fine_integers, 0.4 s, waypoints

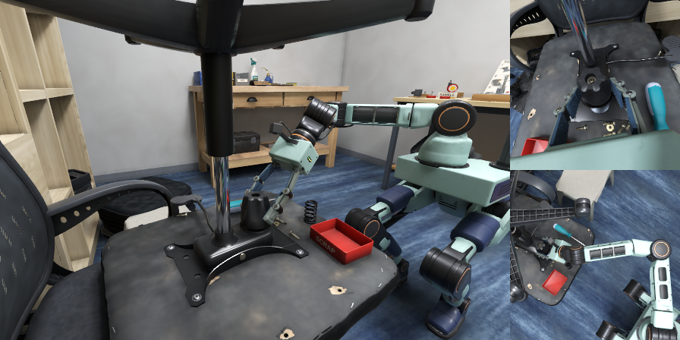R 700 -42 622, 70 16 -69, 24 -97 2, 66. Base. Camera 943 390 886, -45 -83 -33, -88 47 0
69980,-4172,62217,-27965,-3471,-11963,6591,0,0,0

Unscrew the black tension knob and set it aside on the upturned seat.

70604,-4279,62017,-24679,-9805,-10779,5695,-14,1,-2
